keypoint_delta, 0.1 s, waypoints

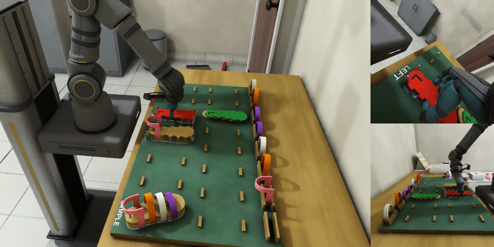R -40 618 860, -2 100 -2, 12 2 99, 30, tips 12 10 91, 13 68 92, 5 37 58. Base. Camera 650, 1 61 79, 100 -1 0

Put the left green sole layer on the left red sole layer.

R500499500499501496500501505t500500500i500501500m500500503 B500500500
